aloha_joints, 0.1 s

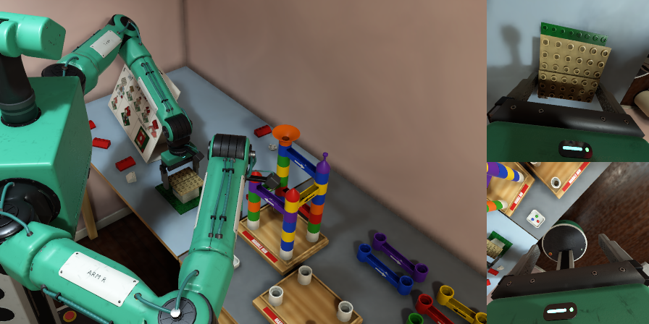R joints 96 39 -82 117 99 -98 79, 484 -130 368, 0 0 -100, 0 -100 0, 110. L joints 75 77 -114 129 60 -63 4, 353 362 65, 0 0 -100, -83 -55 0, 106. Torso joints 669. Base. Camera 436 -921 1234, 7 75 -65, 100 -8 2
[1.301, 1.338, -1.993, 2.247, 1.050, -1.097, 0.068, 0.96, 1.672, 0.680, -1.439, 2.043, 1.731, -1.709, 1.380, 1.00, 0.669, 0.000, 0.000, 0.000]

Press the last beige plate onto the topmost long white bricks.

[1.339, 1.376, -1.959, 2.293, 1.099, -1.152, 0.045, 0.96, 1.672, 0.680, -1.439, 2.044, 1.731, -1.708, 1.381, 1.00, 0.669, 0.000, 0.000, 0.000]
